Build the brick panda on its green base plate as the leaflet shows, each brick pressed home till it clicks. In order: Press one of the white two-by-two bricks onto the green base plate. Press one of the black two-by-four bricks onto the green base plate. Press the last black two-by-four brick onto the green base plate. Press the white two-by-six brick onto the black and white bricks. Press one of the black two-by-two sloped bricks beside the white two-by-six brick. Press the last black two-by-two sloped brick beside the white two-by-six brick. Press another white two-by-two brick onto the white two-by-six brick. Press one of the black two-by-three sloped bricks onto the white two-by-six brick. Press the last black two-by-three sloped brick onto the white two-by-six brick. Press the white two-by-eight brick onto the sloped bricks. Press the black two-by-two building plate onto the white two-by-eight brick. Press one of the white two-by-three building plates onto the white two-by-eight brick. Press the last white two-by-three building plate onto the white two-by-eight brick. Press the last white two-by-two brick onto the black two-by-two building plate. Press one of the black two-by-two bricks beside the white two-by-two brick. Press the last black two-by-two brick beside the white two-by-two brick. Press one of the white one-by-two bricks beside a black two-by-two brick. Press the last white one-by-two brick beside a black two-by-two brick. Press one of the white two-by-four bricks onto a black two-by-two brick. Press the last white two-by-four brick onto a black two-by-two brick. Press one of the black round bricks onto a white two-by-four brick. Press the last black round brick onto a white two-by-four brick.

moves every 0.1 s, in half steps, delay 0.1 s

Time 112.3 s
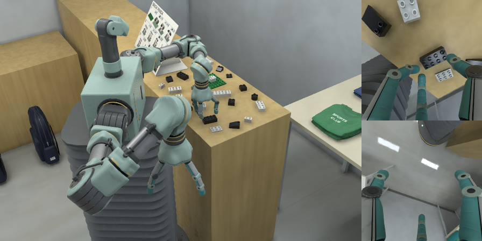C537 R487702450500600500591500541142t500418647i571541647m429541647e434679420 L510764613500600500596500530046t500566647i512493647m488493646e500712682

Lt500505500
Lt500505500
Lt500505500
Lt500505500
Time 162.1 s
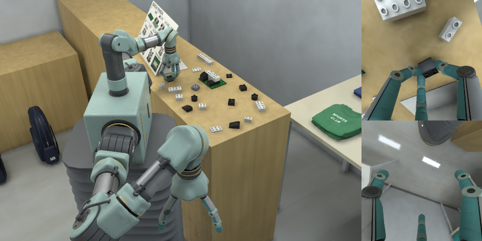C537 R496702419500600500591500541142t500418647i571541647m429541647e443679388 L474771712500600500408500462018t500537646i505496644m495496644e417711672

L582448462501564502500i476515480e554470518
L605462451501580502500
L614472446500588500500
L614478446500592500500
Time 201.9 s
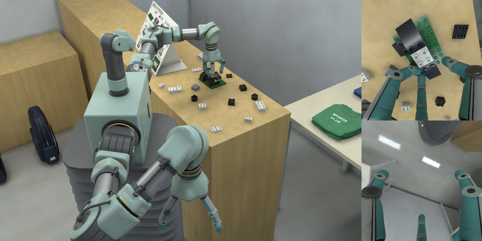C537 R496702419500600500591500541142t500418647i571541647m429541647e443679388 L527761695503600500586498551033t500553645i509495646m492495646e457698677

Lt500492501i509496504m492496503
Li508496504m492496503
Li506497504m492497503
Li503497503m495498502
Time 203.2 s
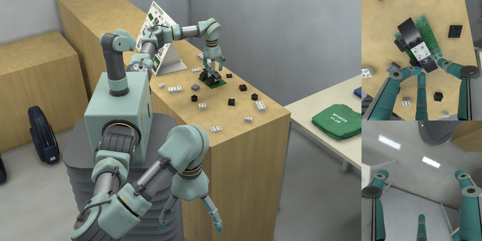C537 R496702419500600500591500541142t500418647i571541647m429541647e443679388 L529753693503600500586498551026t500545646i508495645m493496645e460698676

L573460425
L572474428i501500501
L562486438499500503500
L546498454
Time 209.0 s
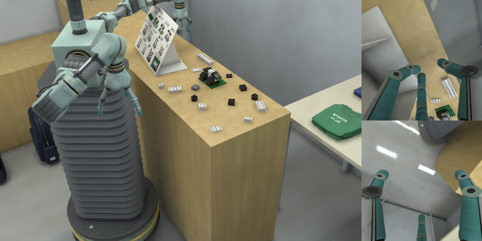C537 R436702546500600500591500541142t500418647i571541647m429541647e383679516 L487748803500600500586500551029t500545646i510494647m491494646e418702799

hold
Le504488502
hold
Re502498501 L498496499e500476500
Le500480500
Re504498502 Le500476500
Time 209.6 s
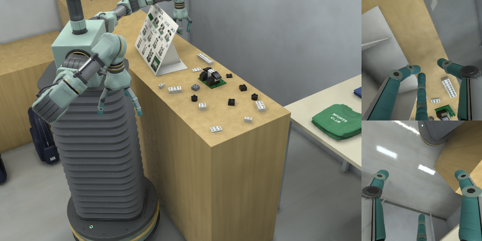C537 R436702546500600500591500541142t500418647i571541647m429541647e383679516 L487748803500600500586500551029t500545646i510494647m491494646e418700799

Le501478498
Re500500500 Le501476498
hold
Le502476496
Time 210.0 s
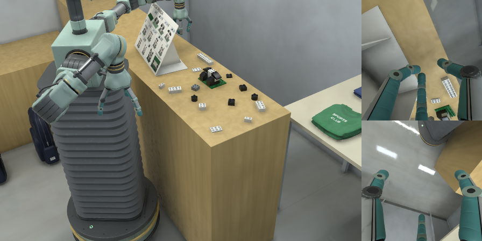C537 R436702546500600500591500541142t500418647i571541647m429541647e383679516 L487748803500600500586500551029t500545646i510494647m491494646e417696799

hold
Le502470496
hold
Le502472496
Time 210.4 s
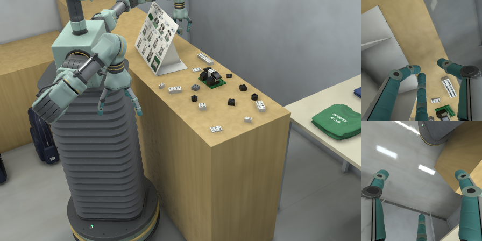C537 R436702546500600500591500541142t500418647i571541647m429541647e383679516 L487748803500600500586500551029t500545646i510494647m491494646e417692799

Le504470495
hold
Le507470494
Le505470493
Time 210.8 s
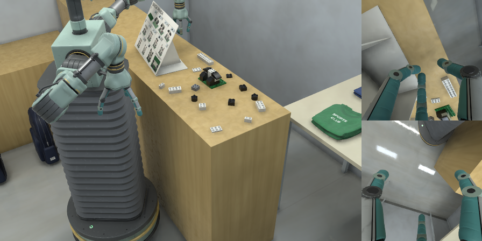C537 R436702546500600500591500541142t500418647i571541647m429541647e383679516 L487748803500600500586500551029t500545646i510494647m491494646e417688799

hold
Le502478494
hold
hold
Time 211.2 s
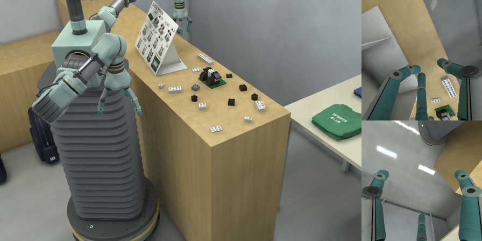C537 R436702546500600500591500541142t500418647i571541647m429541647e383679516 L487748803500600500586500551029t500545646i510494647m491494646e417683798

hold
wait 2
R496494498 L498498499
R496484498e503486499 Le505492498
R496472498e503474499 Le507482499
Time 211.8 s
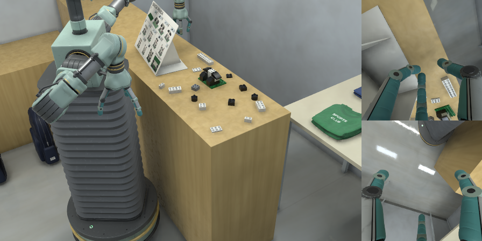C537 R436702546500600500591500541142t500418647i571541647m429541647e383679516 L487748803500600500586500551029t500545646i510494647m491494646e417683798

R496462498e503464499 Le506474500
R496458498e503460499 Le506470500
R496458498e502460501 Le507472499
R496462498e502462501 L496498498e507472499
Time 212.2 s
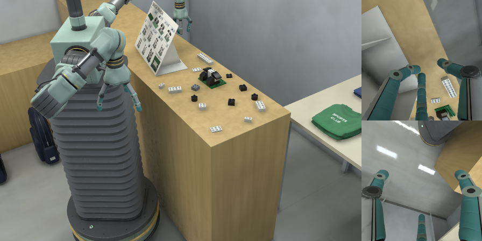C537 R436696546500600500591500541142t500418647i571541647m429541647e383672516 L487748803500600500586500551029t500545646i510494647m491494646e418678798

R496470498e500470500 Le507478499
R497478497 L498496499
hold
hold
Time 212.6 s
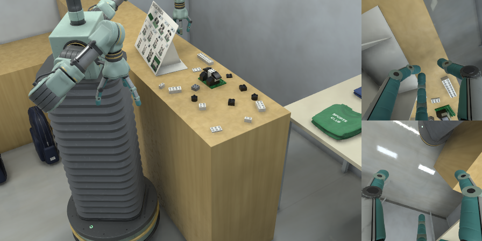C537 R436691546500600500591500541142t500418647i571541647m429541647e383668516 L487748803500600500586500551029t500545646i510494647m491494646e418675798

R496498498
hold
hold
L514504473
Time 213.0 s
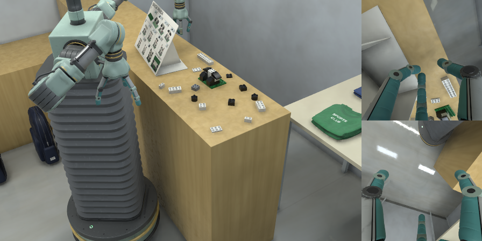C537 R436691546500600500591500541142t500418647i571541647m429541647e383668516 L487748803500600500586500551029t500545646i510494647m491494646e418675798

L534512445e541508485
L555520417500502500500e560516475
L565526404e574522468
L568528396
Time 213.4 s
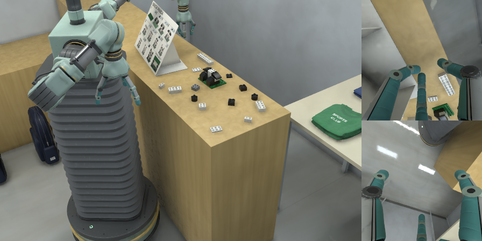C537 R436691546500600500591500541142t500418647i571541647m429541647e383668516 L494751794500600500586500550029t500545646i510494647m491494646e423676796

L569528392
L568528394501502498500
L566528395
L562528405
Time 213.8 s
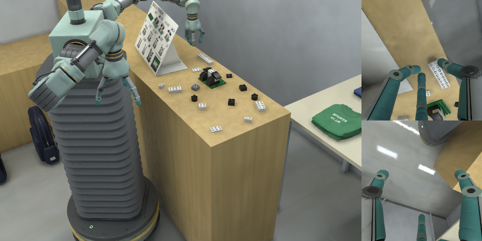C537 R436691546500600500591500541142t500418647i571541647m429541647e383668516 L506756776500600500587500550029t500545646i510494647m491494646e437678789

L555528415
L542532437
L526532459
L511522479
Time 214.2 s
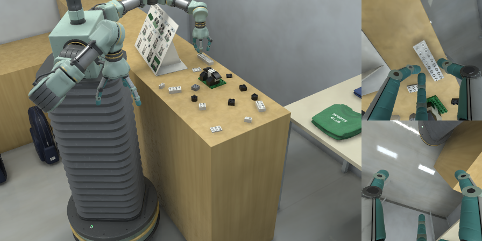C537 R436691546500600500591500541142t500418647i571541647m429541647e383668516 L515762762500600501587500549029t500545646i510494647m491494646e449681780

L501510492
hold
L497498501
hold
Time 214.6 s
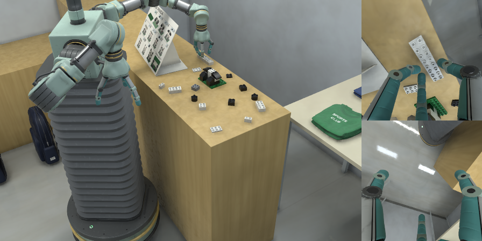C537 R436691546500600500591500541142t500418647i571541647m429541647e383668516 L516764760500600500587499550029t500545646i510494647m491494646e451683778

L499500502
L499512502
L499526502
L497536501
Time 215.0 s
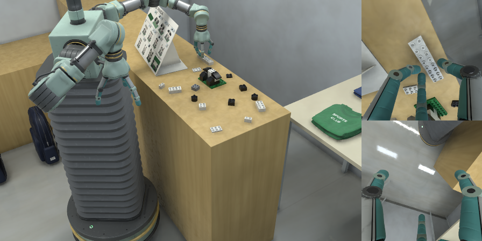C537 R436691546500600500591500541142t500418647i571541647m429541647e383668516 L517765760500600500587499549029t500545646i510494647m491494646e451683778

L497536501
L497524501
hold
hold
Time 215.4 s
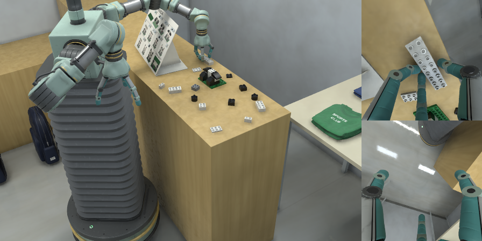C537 R436691546500600500591500541142t500418647i571541647m429541647e383668516 L517771760500600500587500549029t500545646i510494647m491494646e452687777

L497498501
hold
Lt500496500m499500500
Lt500489500
Lt500489500
hold
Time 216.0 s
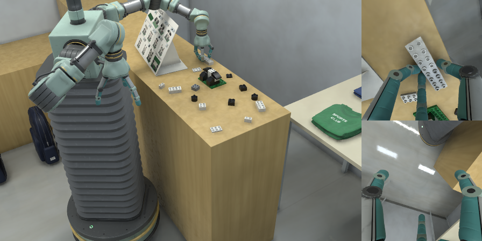C537 R436691546500600500591500541142t500418647i571541647m429541647e383668516 L517772760500600500587499549026t500539647i510494647m490494647e452687777

Lt500492498i486509492m514509492
Lt500482493i474516480m526516480
Lt500472488i468520470m532520471
Li472518473m528517474
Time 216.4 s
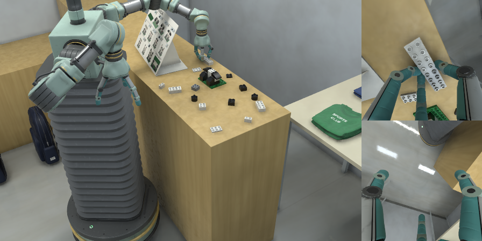C537 R436691546500600500591500541142t500418647i571541647m429541647e383668516 L517772760500600500587499549019t500538647i505496645m494496645e452687777

L498492499t500471488i471518473m529518474
L503466488t500471489
L511438474
L527428442
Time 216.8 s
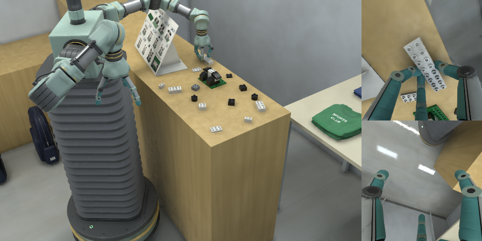C537 R436691546500600500591500541142t500418647i571541647m429541647e383668516 L517771760500600500587500550017t500536646i505495645m495495645e452687777

L542438411499500502500
L550454387
L550462376
L535468371500498500500
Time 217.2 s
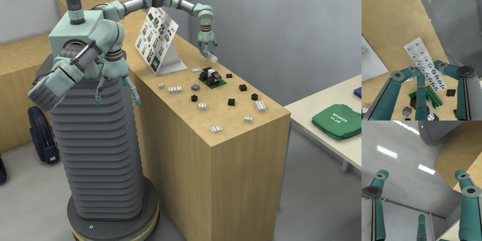C537 R436691546500600500591500541142t500418647i571541647m429541647e383668516 L523760748500600500587500550017t500536646i505495645m495495645e458681769

L520468370
L499468369
L485468370e529476436
L475472379
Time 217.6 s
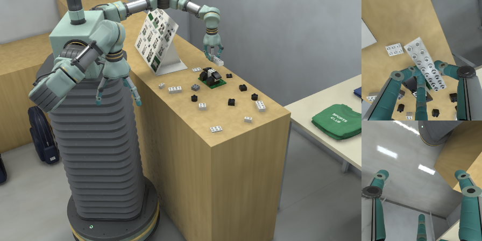C537 R436691545500600500591500541142t500418647i571541647m429541647e383668516 L528754722500600500586500550017t500537646i505495645m495495645e468678754

L472478391
L475494416
L482506440498498499500
L489510469
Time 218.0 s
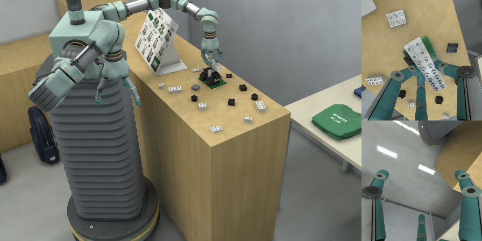C537 R436691545500600500591500541142t500418647i571541647m429541647e383668516 L524751705500600501586500550017t500537646i505495645m495495645e470675748

L495506487
hold
hold
hold
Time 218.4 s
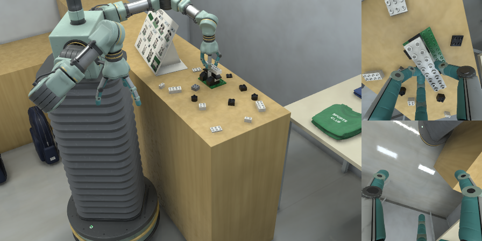C537 R436691546500600500591500541142t500418647i571541647m429541647e383668516 L523753701500600500586500551017t500537646i505495645m495495645e471676746

L497498507499500502500
L496500514501498503500
L496502514
L498504510
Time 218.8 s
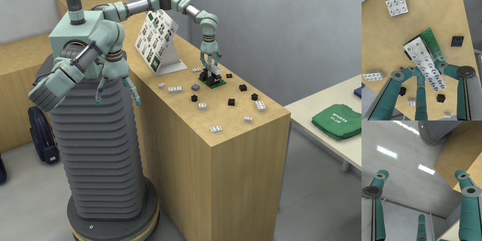C537 R436691545500600500591500541142t500418647i571541647m429541647e383668516 L523753702499600500586501552017t500537646i505495645m495495645e471676746

L498506506
L497506503
L497506501
L497504501
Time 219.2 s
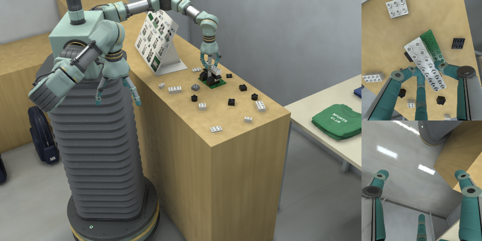C537 R436691545500600500591500541142t500418647i571541647m429541647e383668516 L523754703499600500586501552017t500537646i505495645m495495645e471677746

hold
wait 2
L497508503499500502500
L496514505498500504500
L494522504
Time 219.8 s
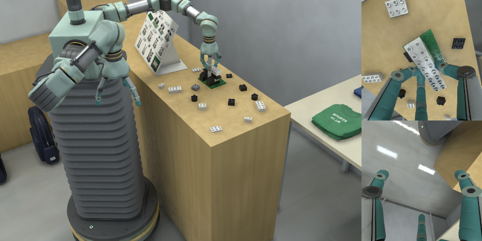C537 R436691545500600500591500541142t500418647i571541647m429541647e383668516 L523755703499600500585501552017t500537646i505495645m495495645e471678746

L494528504498500506500
L493534506
L493538506499500508500
L493534506
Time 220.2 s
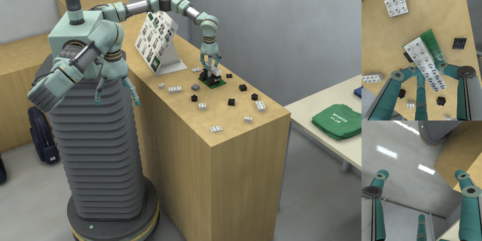C537 R435691545500600500591500541142t500418647i571541647m429541647e383668516 L523756703498600500585502552017t500537646i505495645m495495645e471679746

L493530506
L492516503501500503500
L493502501501500498500
L494500500
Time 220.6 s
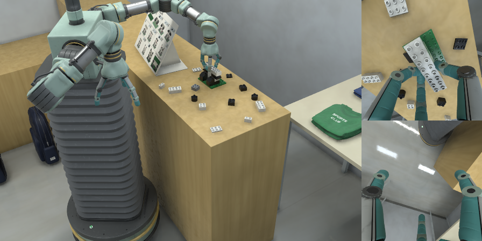C537 R435691545500600500591500541142t500418647i571541647m429541647e383668516 L523756703498600500585502552017t500536645i505495645m496495644e471679745

hold
hold
hold
hold
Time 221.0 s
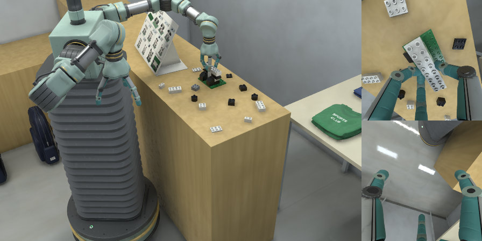C537 R436691546500600500591500541142t500418647i571541647m429541647e383668516 L523756703499600500585500552017t500537645i505495645m496495644e471678746

hold
Lt500509500i502500501m496500502
Lt500514500i505499502m494499502
Lt500517499
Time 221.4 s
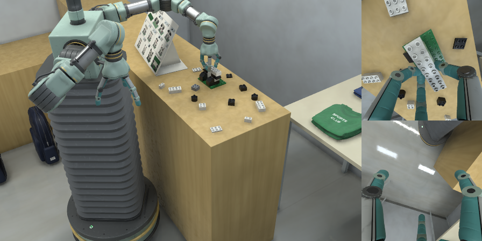C537 R436691545500600500591500541142t500418647i571541647m429541647e383668516 L523756702499600500585501552021t500541646i506496645m494496645e471678746

L498500504t500509500
Lt500498501
Lt500493501
Lt500493501
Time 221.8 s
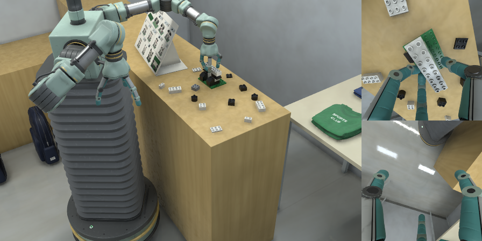C537 R436691545500600500591500541142t500418647i571541647m429541647e383668516 L523757702499600500585501552033t500552646i510495646m490494646e471678746

hold
hold
hold
hold
hold
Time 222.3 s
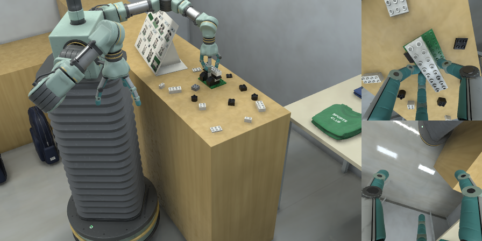C537 R436691545500600500591500541142t500418647i571541647m429541647e383668516 L523756702499600500585501552029t500545647i510495647m490494647e471678746

L497498503
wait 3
L496464509500506500500
L493436523500512500500
L488432560501530498500
L482458599500546500500
